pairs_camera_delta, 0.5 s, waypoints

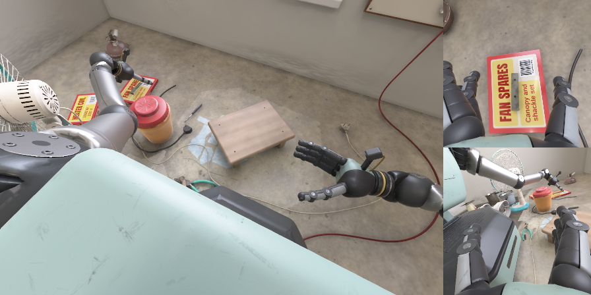R 203 57 460, -97 -16 17, 24 -69 68, 126, tips 0 -75 145, 23 74 147, 0 74 147, -23 74 147. L -429 -357 932, 11 -15 98, 90 43 -3, 126, tips 0 76 145, 23 -102 129, 0 -74 147, -23 -99 133. Camera 717, 0 -49 -87

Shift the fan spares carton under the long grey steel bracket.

R: position x=+0 y=+0 z=+0 | L: position x=-12 y=-15 z=-74 rotation rx=-1.2 ry=+1.4 rz=-7.4 thumb thumb_x=+0 thumb_y=+0 thumb_z=+0 index index_x=+0 index_y=+0 index_z=+0 middle middle_x=+0 middle_y=+0 middle_z=+0 ring ring_x=+0 ring_y=-3 ring_z=-3
